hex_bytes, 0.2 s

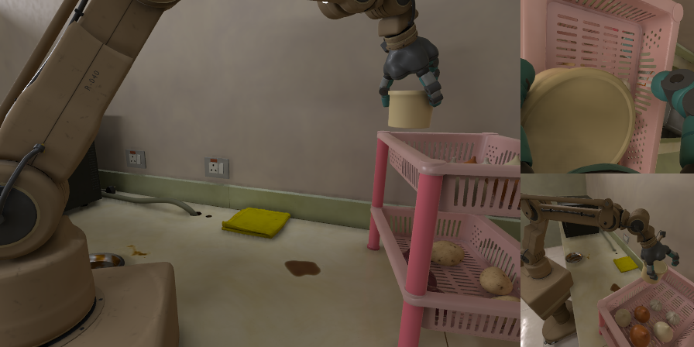R 364 -16 720, 53 79 31, 78 -30 -55, 101, tips 0 -72 121, 44 25 121, -52 30 120. Camera 1369, 0 24 97, 100 0 0

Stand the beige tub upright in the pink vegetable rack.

98790B98E7CC7E284C5AA80080C7FE800800800800800800
